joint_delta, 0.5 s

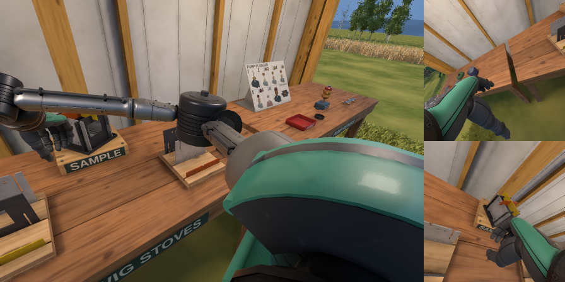R joints 89 39 -78 86 43 -92 79, 628 -224 183, 5 -6 -100, 81 -59 8, 24, tips 15 28 124, 21 66 125, 4 66 126, -13 67 122, -28 69 109. L joints 1 72 52 118 82 -105 14, 360 445 342, 0 0 -100, -100 -1 0, 96, tips 15 12 123, 21 -106 124, 4 -106 125, -13 -107 122, -28 -104 102. Torso joints 281. Base. Head -59 30. Camera 86 -77 506, 40 -74 -54, -85 -52 7

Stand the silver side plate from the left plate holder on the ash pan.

R504287507253490626369499t500500500i500500500m500500500r500500500l500499500 L500500500501500500501500 B500500500
